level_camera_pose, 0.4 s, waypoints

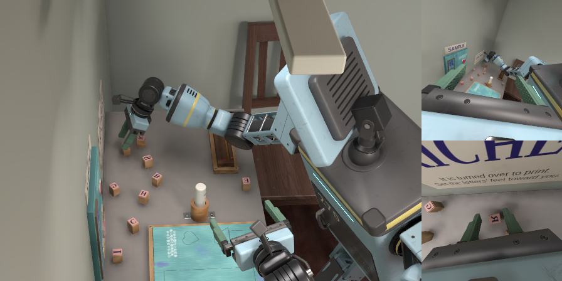R -219 1484 1618, -44 89 -13, -26 1 96, 48. L 107 1022 898, -36 18 92, 92 -8 38, 110. Base. Camera 1550, 3 67 74, 100 -4 0
R445871654456589487474501596048 L527755474464518592592492538110 B500500500

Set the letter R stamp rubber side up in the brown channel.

R447871657456589487473501596048
